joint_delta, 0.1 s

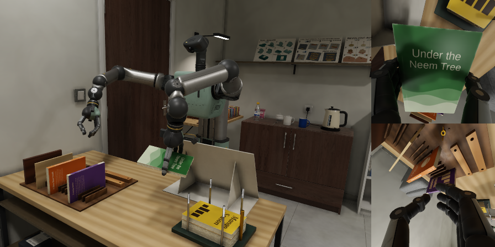R joints 108 52 -115 95 -40 8 -18, 689 -219 254, 46 41 -79, -85 46 -25, 12, tips 0 -15 144, 23 14 146, 0 16 146, -23 14 146. L joints 113 30 -137 61 -67 50 -32, 631 314 229, -13 -26 -96, 87 43 -24, 125, tips 0 74 145, 23 -69 147, 0 -69 146, -23 -69 146. Torso joints 771. Base. Camera 1349 1002 592, -74 -64 -21, -66 75 4

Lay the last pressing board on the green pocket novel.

R478460513438443468655502t500498501i500501501m500500500r500501501 L509525477488471465391485t500467507i500518503m500518503r500518503 B500500500
